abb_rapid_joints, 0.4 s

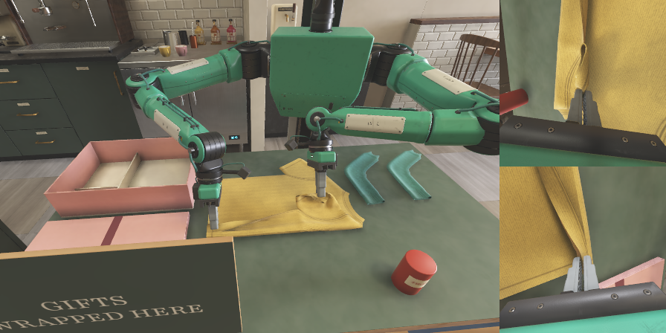R joints 82 50 -92 105 68 -67 -47, 642 -228 35, 35 11 -93, 89 26 37, 5. L joints 86 22 -99 125 54 -98 28, 488 48 57, 49 14 -86, -83 -23 -50, 4. Torso joints 492. Base. Camera 1023 -37 541, -77 -18 -61, -22 98 -2
T_ROB_R: MoveAbsJ [81.8,49.7,-91.5,105.1,68.0,-67.3,-46.7], vmax, fine, tool0;
T_ROB_R: g_MoveTo 4.8;
T_ROB_L: MoveAbsJ [86.0,22.3,-98.8,124.5,54.3,-98.3,28.3], vmax, fine, tool0;
T_ROB_L: g_MoveTo 3.5;
Set_torso [492.2];
Set_base [0.0,0.0,0.0];

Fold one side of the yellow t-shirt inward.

T_ROB_R: MoveAbsJ [81.2,50.8,-93.0,106.7,64.3,-64.1,-44.5], vmax, fine, tool0;
T_ROB_R: g_MoveTo 6.5;
T_ROB_L: MoveAbsJ [83.7,20.2,-103.4,125.2,46.8,-99.9,32.3], vmax, fine, tool0;
T_ROB_L: g_MoveTo 0.1;
Set_torso [494.0];
